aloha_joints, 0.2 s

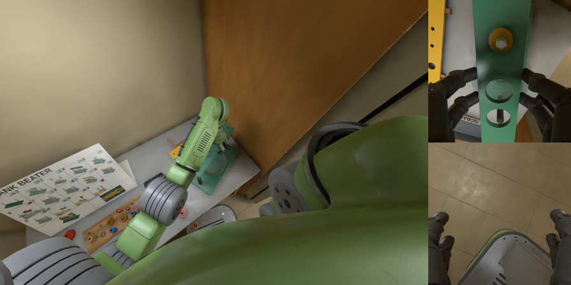R joints 0 -13 -13 19 134 26 82, -171 -261 565, -40 -25 -88, -64 76 8, 126, tips 18 -74 147, 18 74 147, -18 74 147, -18 -74 147. L joints -46 -4 83 27 130 135 -147, 401 -141 1054, 0 -1 -100, -80 -60 0, 49, tips 19 32 146, 18 -33 146, -18 -33 146, -18 32 146. Torso joints 831. Base. Head -20 60. Camera 94 -25 1660, 47 -17 -87, -34 -94 0
[-0.809, -0.070, 1.456, 0.475, 2.272, 2.349, -2.563, 0.39, 0.019, 0.032, 0.146, 0.018, -0.033, 0.146, -0.018, -0.033, 0.146, -0.018, 0.032, 0.146, 0.000, -0.229, -0.225, 0.338, 2.331, 0.461, 1.440, 1.00, 0.018, -0.074, 0.147, 0.018, 0.074, 0.147, -0.018, 0.074, 0.147, -0.018, -0.074, 0.147, 0.831, 0.000, 0.000, 0.000, -0.348, 1.048]

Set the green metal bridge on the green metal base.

[-0.818, -0.117, 1.487, 0.495, 2.269, 2.360, -2.561, 0.27, 0.019, 0.004, 0.136, 0.018, 0.008, 0.130, -0.018, 0.008, 0.130, -0.018, -0.008, 0.130, -0.001, -0.230, -0.221, 0.335, 2.333, 0.461, 1.439, 1.00, 0.018, -0.074, 0.147, 0.018, 0.074, 0.147, -0.018, 0.074, 0.147, -0.018, -0.074, 0.147, 0.831, 0.000, 0.000, 0.000, -0.348, 1.048]
